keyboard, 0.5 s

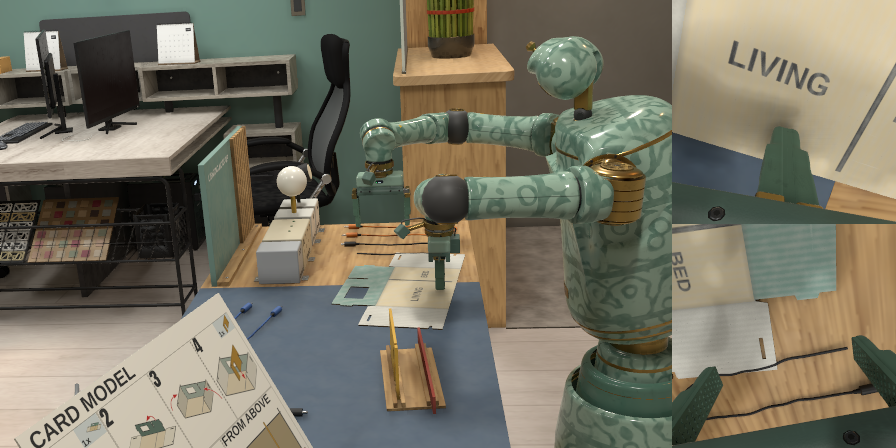R 76 631 1977, 1 100 1, -99 1 13, 110. L 190 718 1761, -1 100 1, 12 -1 99, 0. Base. Camera 740, -2 30 95, 100 6 0

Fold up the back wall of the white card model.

R> a49 f37 s88 k1 l2 L> d8 r31 w38 i11 l2
